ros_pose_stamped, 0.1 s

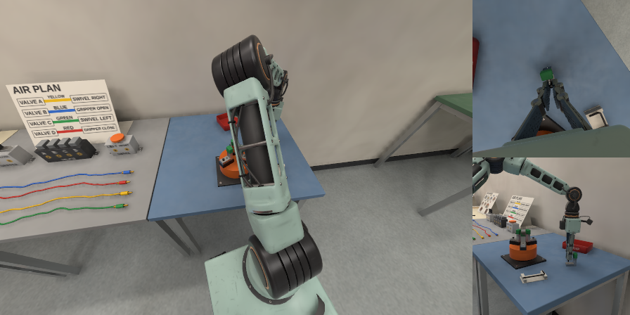R 530 -239 873, 1 0 -100, -64 -76 0, 8. Base. Camera -5 109 1391, 64 -22 -74, -33 -94 0
pose: {position: {x: 0.5297, y: -0.2393, z: 0.8732}, orientation: {x: -0.939, y: 0.343, z: -0.004, w: 0.000}}
gripper: {position: 0.0084}
base: {forward: 0.0000, left: 0.0000, turn_left: 0.000}

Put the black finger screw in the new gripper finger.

pose: {position: {x: 0.5299, y: -0.2388, z: 0.8707}, orientation: {x: -0.939, y: 0.343, z: -0.004, w: 0.000}}
gripper: {position: 0.0000}
